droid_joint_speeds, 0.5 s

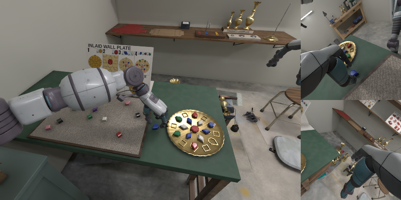R joints 56 91 -21 102 -95 64 -167, 643 -613 1140, 0 0 -100, 100 0 0, 119, tips 21 -13 152, 30 130 154, 6 130 155. L joints 96 27 -84 93 108 -68 -62, 623 -82 902, -1 -3 -100, 51 86 -3, 24, tips 21 -27 153, 22 -88 155, 9 -54 93. Torso joints 467. Base. Camera 206 -9 1433, 74 -8 -67, -11 -99 0

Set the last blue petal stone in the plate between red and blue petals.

[0.00, 0.00, 0.00, 0.00, 0.00, 0.00, 0.00, 0.00, 0.000, 0.000, 0.000, 0.000, 0.000, 0.000, 0.000, 0.000, 0.000, -0.02, -0.01, -0.02, -0.04, 0.01, 0.00, -0.13, 0.80, 0.000, 0.000, 0.000, 0.000, 0.000, 0.000, 0.000, 0.000, 0.000, 0.000, 0.000, 0.000, 0.000]
